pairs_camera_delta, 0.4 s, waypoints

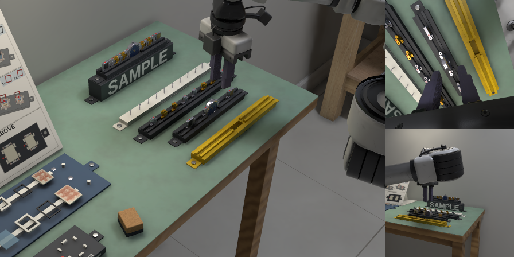R 59 -106 1350, -7 77 63, 61 53 -59, 26. Camera 1688, 7 -78 -63

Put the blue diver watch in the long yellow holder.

position x=-15 y=+26 z=+23 rotation rx=+1.2 ry=-10.2 rz=-8.6
